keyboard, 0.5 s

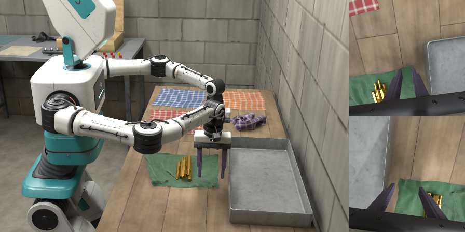R 136 823 1316, 0 100 1, -99 0 10, 72. L 160 823 1533, 0 100 -1, 99 0 -10, 28. Base. Camera 876, 0 41 91, 100 0 0

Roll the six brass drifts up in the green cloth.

R> d4 f2 s4 L> d2 f1 s4
